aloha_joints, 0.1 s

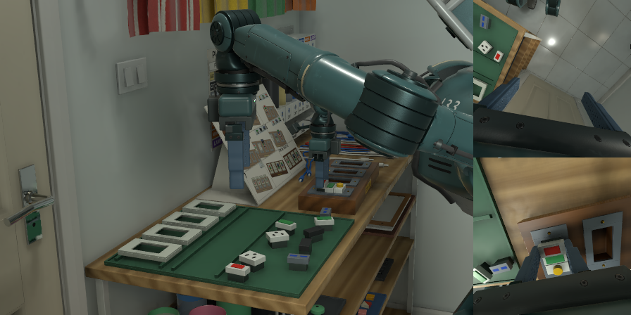R joints 112 102 -117 111 -96 86 26, 311 -498 889, 1 1 -100, -27 -96 -1, 43. L joints 116 42 -92 92 -70 104 -128, 462 207 1123, 0 0 -100, 0 100 0, 110. Torso joints 368. Base. Camera 373 1166 1396, 9 -96 -26, -100 -9 -3
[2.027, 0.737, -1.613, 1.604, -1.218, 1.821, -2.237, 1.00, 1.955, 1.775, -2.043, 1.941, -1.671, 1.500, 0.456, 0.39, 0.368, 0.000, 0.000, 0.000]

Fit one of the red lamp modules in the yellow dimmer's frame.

[2.027, 0.737, -1.613, 1.604, -1.218, 1.820, -2.237, 1.00, 1.945, 1.775, -2.052, 1.943, -1.677, 1.482, 0.459, 0.30, 0.368, 0.000, 0.000, 0.000]
